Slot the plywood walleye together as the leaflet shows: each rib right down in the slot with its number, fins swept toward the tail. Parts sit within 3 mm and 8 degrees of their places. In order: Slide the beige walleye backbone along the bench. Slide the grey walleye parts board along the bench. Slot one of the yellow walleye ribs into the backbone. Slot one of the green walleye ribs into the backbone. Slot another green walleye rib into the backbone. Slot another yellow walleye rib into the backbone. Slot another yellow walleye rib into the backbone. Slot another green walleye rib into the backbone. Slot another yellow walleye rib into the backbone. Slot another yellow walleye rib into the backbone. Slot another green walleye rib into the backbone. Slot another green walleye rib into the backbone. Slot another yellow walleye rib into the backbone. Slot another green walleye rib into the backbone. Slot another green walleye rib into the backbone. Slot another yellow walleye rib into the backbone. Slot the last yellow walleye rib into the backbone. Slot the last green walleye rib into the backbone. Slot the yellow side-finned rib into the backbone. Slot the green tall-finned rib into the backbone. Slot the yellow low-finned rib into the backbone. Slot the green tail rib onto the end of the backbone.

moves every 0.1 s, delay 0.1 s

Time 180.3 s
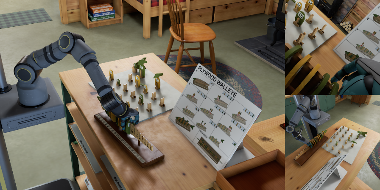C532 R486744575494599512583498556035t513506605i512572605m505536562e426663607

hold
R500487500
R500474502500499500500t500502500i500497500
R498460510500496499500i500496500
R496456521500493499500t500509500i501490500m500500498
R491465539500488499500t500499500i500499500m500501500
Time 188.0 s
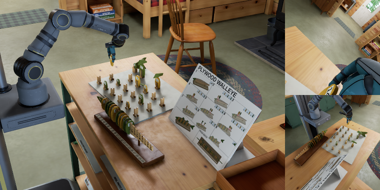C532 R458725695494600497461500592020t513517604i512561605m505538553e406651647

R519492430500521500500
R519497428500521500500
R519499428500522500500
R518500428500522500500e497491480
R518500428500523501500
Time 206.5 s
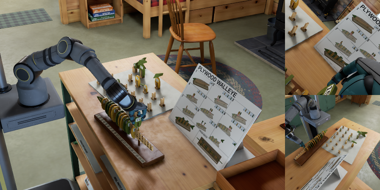C532 R494729563497600508584499555018t514518604i514559605m505538552e425666599

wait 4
R500499501
hold
hold
R501500501
hold
hold
R500500501
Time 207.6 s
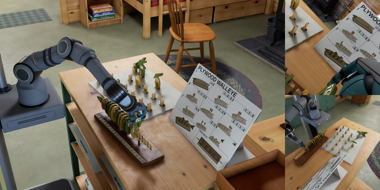C532 R495729563497600508584499555018t514518604i514559605m505538552e425666599

R500502501499500500500
R499504500498499499500
R500506500497498499500t500520495
R500507500
R500507501
R500508501
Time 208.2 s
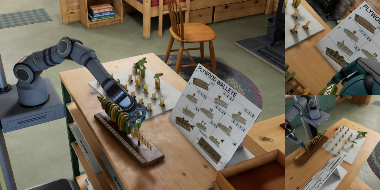C532 R495731563497600505583499556018t513518604i514559605m505538552e425666600

R500507501
R500508500
R500507500
R500508500
R500507500
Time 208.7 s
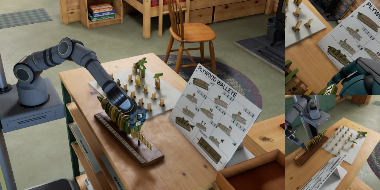C532 R494734563497600505583499556018t513518604i514559605m505538552e426667600

R500508501
R500507501
R500508501
R500507500t503520495
R500507500
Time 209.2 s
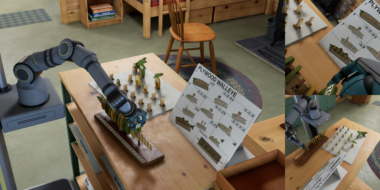C532 R494738563497600505583499556018t513518604i514559605m505538552e426668600

R500506500
R500505500
R501505501
R501505501
R501505501
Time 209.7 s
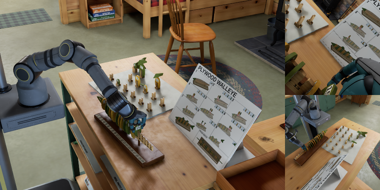C532 R494740563497600505583499556018t513518604i514559605m505538552e427669599

R500506501
R500506501
R500506501
R500506501
R500506501
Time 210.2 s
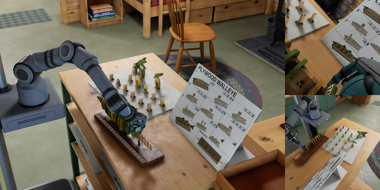C532 R494742563497600505583499556018t514518604i514559605m505538552e427670599

R501507501
R501507501
R501507500
R501506500
hold
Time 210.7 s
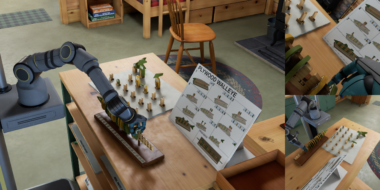C532 R494745563497600505583499556018t514518605i514559605m505538552e428671599

R500502501
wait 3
R501500500
hold
hold
R500500501
hold
hold
Rt501513497i500489497
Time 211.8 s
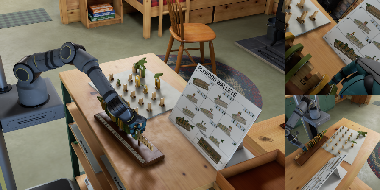C532 R494745563497600505583499556018t514518605i514559605m505538552e428671599

Rt500502500i500498500
Rt500499500i500501500
Rt500499500i501501500
Rt501498500i501502500
Rt500498500i500502500
Rt500494500i500506500m500499503
Rt499496500i499506500m500499506
Rm500498506
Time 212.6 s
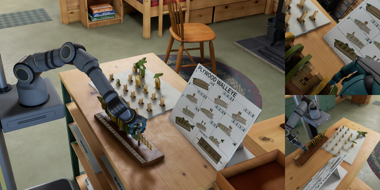C532 R494745563497600505583499556026t513512605i514564605m505537554e428671599

Ri499502500m500499506
Ri499501500m500500505
hold
hold
R500487500t500501500
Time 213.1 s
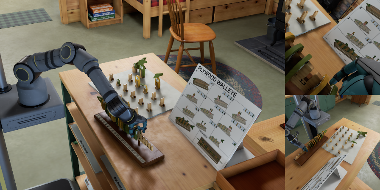C532 R494745563497600505583499556029t513510605i513567605m505536562e428671599

R500473502499499500500t500502500i500498500
R496459511499496499500t500505500i500495500
R491456524500491499500t500502500i500498500
R484465543500486499500t500507499i500494499
R479478557500481500500t500499500i500502500
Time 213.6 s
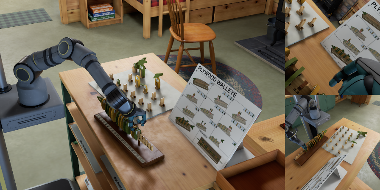C532 R492732568498600504579499562023t513514605i513564605m505536562e424662603

R475490567500478500500i500502500
R473497571500476500500e481472533
R472500572500475500500e481476531
R473501572500474500500
R473501571500473500500
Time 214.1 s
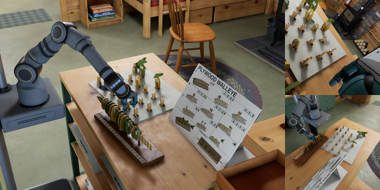C532 R483730592498600503559499581025t513513605i513566605m505536562e416651615

R473501570500473500500
R473501570500473500500
R474501569500473500500
R475501568500473500500
R475501567500473499500
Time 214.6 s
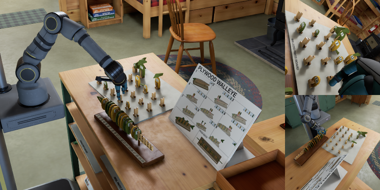C532 R473730620499600502526499597026t513513605i513566605m505536562e408645623

R474501567500473499500
R474501567500474499500
R474501568500474500500e490497519
R474501569500474500500
R473501570500474500500
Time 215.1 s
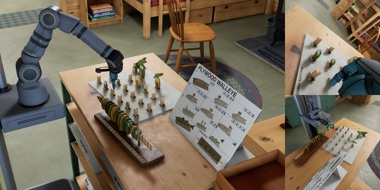C532 R462731649499600500487499599026t513513605i513566605m505536562e403642629

R473502570500474499500
R474508568500476499500
R475516563500477499500
R481527550500480500500
R486534536500483500500
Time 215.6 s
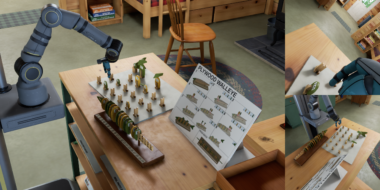C532 R452734673500600500458500591026t513513605i513566605m505536562e403644637

R492535521501487500500
R496532510501491500500
R499521504
R500511500500497500500
hold
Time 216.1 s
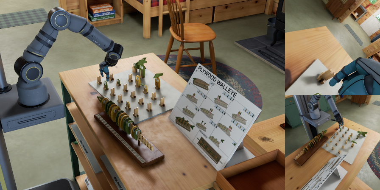C532 R449746680500600500444500583026t513513605i513566605m505536562e409650642

hold
hold
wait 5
R501506499
R501513499500501500500
R501518499e506508506
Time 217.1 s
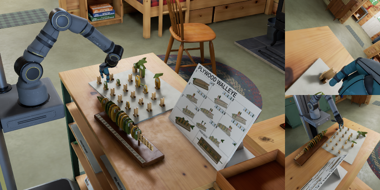C532 R449748680500600500443500582026t513513605i513566605m505536562e409651642

R501519499e506508507
R501516500
R501513500
hold
R500504499
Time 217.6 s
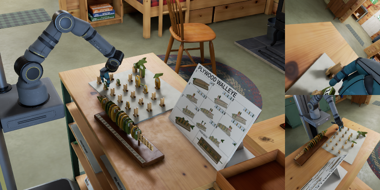C532 R450754680500600500444500583026t513513605i513566605m505536562e412654644

hold
Rt500504500i500497500
Rt500506500i500492500
Ri500490500
Rt500505500i500495500
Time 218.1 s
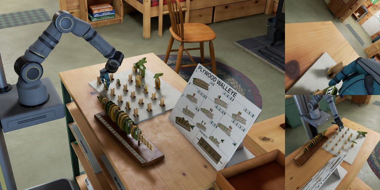C532 R449754680500600500444500583018t513517605i513559605m505536562e412654644

Rt500505500i500495500
Rt500507499i500494499
Rt501513496i502487496m500500498
Rt502519494i503481494m500500497
hold
Rt501520495i502481494m500500497
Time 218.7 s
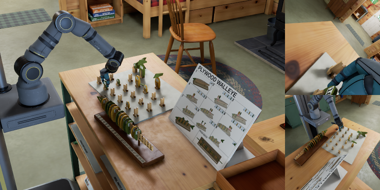C532 R449754680500600500444500583015t513520604i514558605m506537560e412654644

Rt501519495m500500497
hold
hold
R500487500m500500497
R501473499500501500500
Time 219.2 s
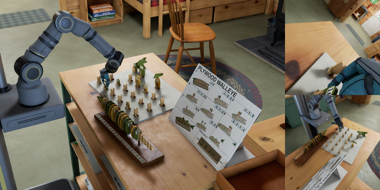C532 R449754680500600500444500583015t513520604i512557605m506537557e412654644

R501454498500504500500
R502443495501508500500
R506438485500513500500m500501498
R510440474500516500500
R516452458500519500500
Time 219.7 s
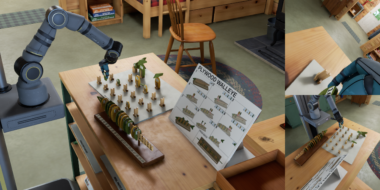C532 R450736678501600500452500588015t513520604i512557605m506537553e402644637

R520467446500521500500
R524482437500522500500
R526492433500523501500
R527497432500524501500
R527500431500524501500
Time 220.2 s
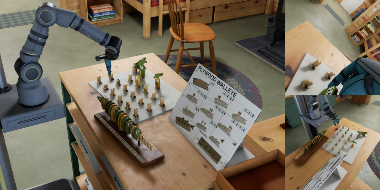C532 R459725656501600500479500598015t513520604i512557605m506538553e399640628

R527500431500525500500e509503490
R526500431500525500500
R526500432500525500500
R526500432500525500500
R527500432500525500500
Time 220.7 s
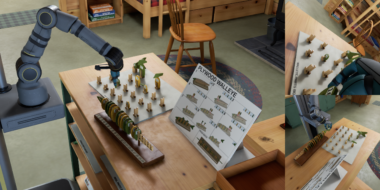C532 R469725630500600501513499599015t513520604i512557605m506538553e404642624

R527500432499525499500
R527500432499525499500
R527500432499525499500
R526500431500525500500
R526500431500524500500e524521480
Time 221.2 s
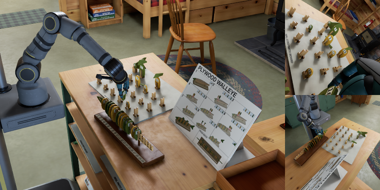C532 R480725603501600500545500589015t513520604i512557605m506538553e412647617

R526500431500524500500
R526500432500523500500
R526500433499522499500
R525502436499520499500
R523505443499517499500
